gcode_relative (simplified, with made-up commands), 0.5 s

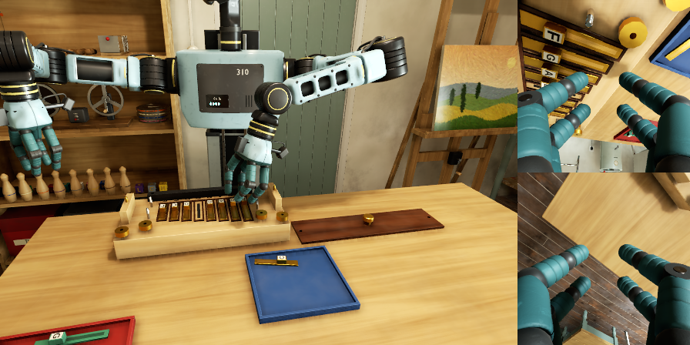R 460 -382 192, 0 0 -100, 62 78 0, 27, tips 19 -22 131, 19 22 131, -19 22 131, -19 -22 131. L 450 30 115, 19 -32 -93, 85 52 0, 28, tips 19 22 131, 19 -22 131, -19 -22 131, -19 22 131. Base. Camera 1083 46 442, -92 4 -40, 4 100 1

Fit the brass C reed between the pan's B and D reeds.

T1 G91 G1 X0.0 Y0.0 Z0.0 A0.0 B0.0 C0.0 S27.4
T2 G91 G1 X85.2 Y55.2 Z-22.0 A-0.3 B-0.1 C34.9 S27.6
